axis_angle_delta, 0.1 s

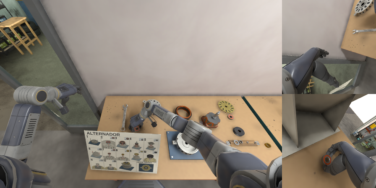R 448 34 16, 0 0 -100, -37 93 0, 36, tips 15 20 124, 24 71 125, 6 70 125, -10 40 62, -21 40 56. L 494 389 310, 20 36 -91, -87 50 0, 96, tips 15 12 123, 21 -106 124, 4 -106 125, -13 -107 122, -28 -104 102. Base. Head 0 50. Camera 111 2 812, 64 0 -77, 0 -100 0

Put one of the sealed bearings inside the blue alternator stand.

right gripper: 2.1; thumb: 0.1 1.1 -0.2; index: -0.1 -0.7 -0.1; middle: 0.0 -0.5 -0.2; ring: 0.0 0.0 -0.4; little: 0.1 0.1 -0.2
left position: 0.0 0.0 0.0; middle: 0.0 0.0 0.0
base: 0.0 0.0 0.0
